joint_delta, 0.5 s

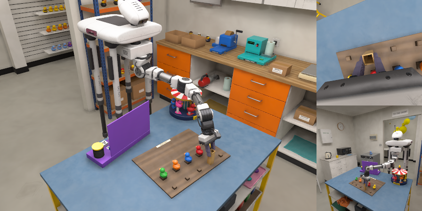R joints -12 87 85 50 -76 -78 -33, 970 -159 931, 29 -3 -96, -9 -100 0, 26. Torso joints 671. Base. Camera 1500 -1070 1846, -61 60 -52, 70 72 0

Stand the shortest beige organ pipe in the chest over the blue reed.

R501521484503495473500493 B500500500
